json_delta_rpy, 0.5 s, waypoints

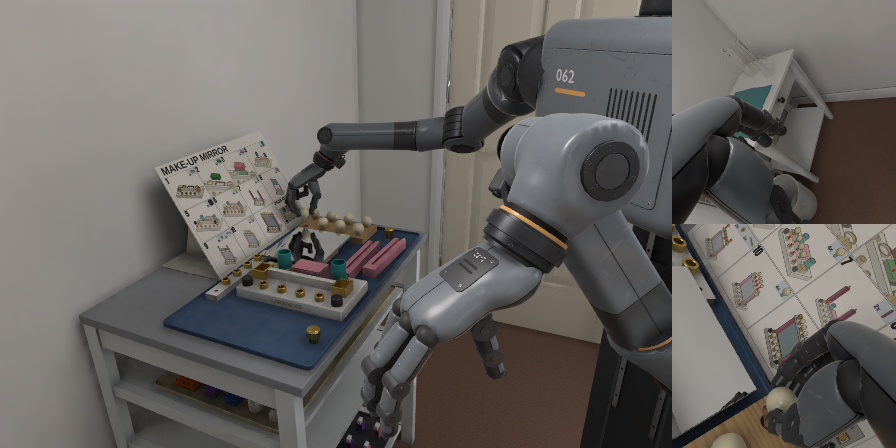R 370 -750 853, 0 0 -100, 98 -22 0, 19, tips 16 30 123, 25 66 125, 6 67 124, -13 40 60. L 453 203 1042, 0 0 -100, -100 0 0, 96, tips 17 13 122, 29 -106 123, 6 -107 125, -18 -107 121. Camera 627 522 1346, -24 -89 -38, -96 28 -4

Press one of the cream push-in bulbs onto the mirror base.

{"right": {"position": {"x": 52.5, "y": 100.9, "z": 28.5}, "rotation": {"roll": 0.1, "pitch": 0.0, "yaw": 0.0}, "grip": 0.05, "thumb": {"thumb_x": 5.1, "thumb_y": 29.9, "thumb_z": -12.5}, "index": {"index_x": -1.0, "index_y": -16.5, "index_z": -5.6}, "middle": {"middle_x": 0.0, "middle_y": -15.1, "middle_z": -6.0}, "ring": {"ring_x": -0.1, "ring_y": 1.5, "ring_z": -3.0}}, "left": {"position": {"x": -0.1, "y": 0.5, "z": -0.1}, "rotation": {"roll": 0.0, "pitch": 0.0, "yaw": 0.1}}}
